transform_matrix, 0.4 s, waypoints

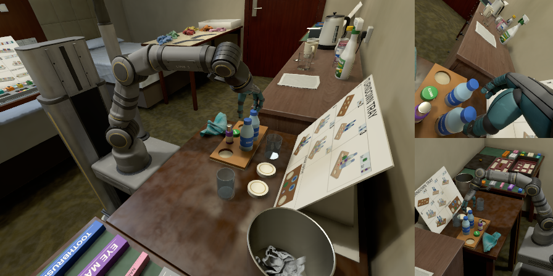R 494 186 163, -1 2 -100, 41 91 1, 58, tips 12 3 105, 17 74 106, 3 73 105. Base. Camera 687 -379 481, -44 69 -58, 86 50 -7
matrix: -0.914 0.406 -0.015 0.494 0.406 0.914 0.017 0.186 0.020 0.009 -1.000 0.163; gripper: 0.058; thumb: 0.012 0.003 0.105; index: 0.017 0.074 0.106; middle: 0.003 0.073 0.105
base: 0.000 0.000 0.000

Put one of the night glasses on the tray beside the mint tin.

matrix: -0.914 0.406 -0.003 0.583 0.406 0.914 0.006 0.187 0.005 0.005 -1.000 0.120; gripper: 0.081; thumb: 0.013 -0.009 0.104; index: 0.018 0.087 0.105; middle: 0.003 0.088 0.105
